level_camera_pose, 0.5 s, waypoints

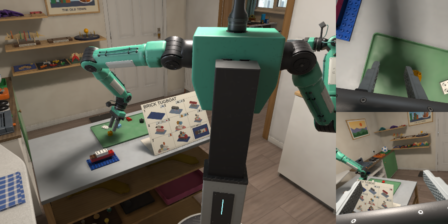R 615 304 1350, -86 7 50, 50 2 86, 110. L -351 808 1367, -38 88 -28, -58 0 82, 45. Base. Camera 1700, -1 46 89, 100 1 0
R654576588414507550550502586110 L412702592462588472442500582045 B500500500

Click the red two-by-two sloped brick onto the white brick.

L425707637463588471438500579045
